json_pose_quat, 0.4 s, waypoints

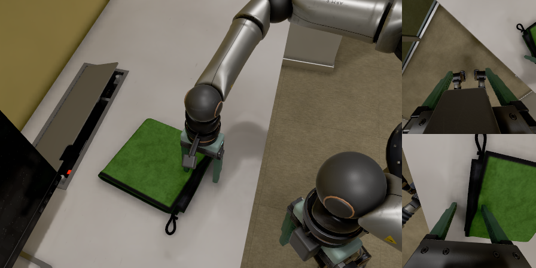R 465 -348 25, 2 0 -100, 59 -80 1, 60. L 473 -31 213, 0 0 -100, 0 -100 0, 80. Camera 708 74 798, -30 -53 -79, -86 50 0
{"right": {"position": [0.465, -0.348, 0.025], "rotation": [0.002, 0.950, 0.313, 0.011], "gripper": 0.060}, "left": {"position": [0.473, -0.031, 0.213], "rotation": [0.000, 1.000, 0.000, 0.000], "gripper": 0.080}}

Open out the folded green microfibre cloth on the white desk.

{"right": {"position": [0.465, -0.347, 0.021], "rotation": [0.002, 0.950, 0.313, 0.010]}}
